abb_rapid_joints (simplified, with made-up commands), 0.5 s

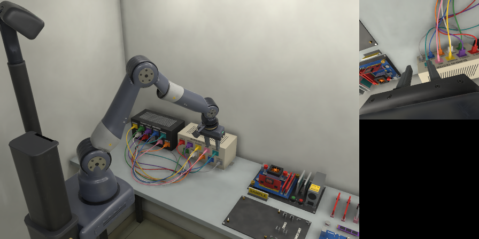R joints 34 39 82 12 46 -41, 515 -268 982, 26 0 -97, 1 100 0, 39. Torso joints 543. Base. Camera -652 -841 1825, 74 47 -48, 54 -84 -1
MoveAbsJ [34.0,39.3,82.2,11.6,46.5,-40.7], v10, fine, tool0;
g_MoveTo 39.2;
Set_torso [543.3];
Set_base [0.0,0.0,0.0];

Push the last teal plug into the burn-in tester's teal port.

MoveAbsJ [41.8,30.6,85.9,12.8,52.7,-48.1], v200, fine, tool0;
g_MoveTo 106.2;
Set_base [0.1,0.0,0.0];
